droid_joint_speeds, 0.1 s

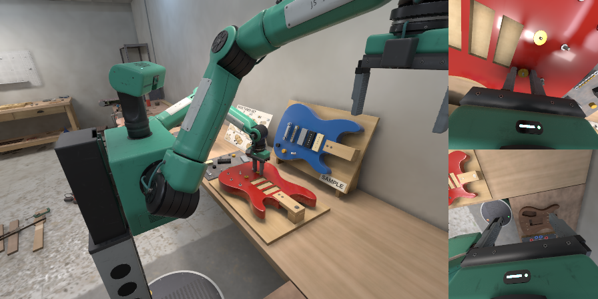R joints 146 -7 93 78 -145 -104 -77, 387 -569 543, 0 0 -100, 0 -100 0, 110. L joints 109 17 -119 96 -73 67 83, 578 37 82, 0 0 -100, -22 98 0, 30. Torso joints 626. Base. Camera -19 -737 655, 42 81 -41, 87 -49 -6

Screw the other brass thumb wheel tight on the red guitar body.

[0.00, 0.00, 0.00, 0.00, 0.00, 0.00, 0.00, 0.00, 0.00, 0.00, 0.00, -0.01, 0.01, 0.01, -0.01, 1.00, 0.000, 0.000, 0.000, 0.00]
